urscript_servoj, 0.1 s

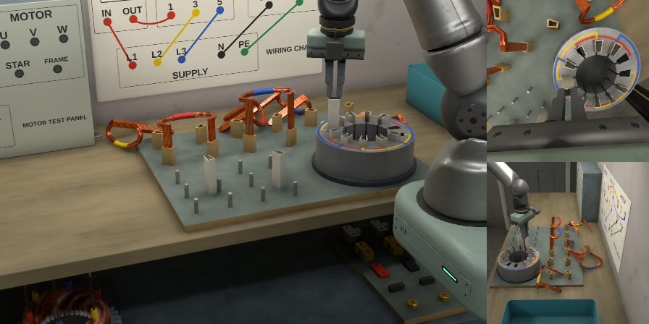R joints 43 25 -50 119 26 47 11, 84 -425 974, 0 0 -100, -87 49 0, 8. Torso joints 532. Base. Camera 739 982 1532, -28 -86 -42, -95 32 -2
servoj([0.7426, 0.4379, -0.8670, 2.0735, 0.4603, 0.8278, 0.1958])
rq_move(236)
set_torso([0.532])
set_base([0.000, 0.000, 0.0000])

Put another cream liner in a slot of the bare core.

servoj([0.7448, 0.4405, -0.8641, 2.0746, 0.4634, 0.8248, 0.1933])
rq_move(234)
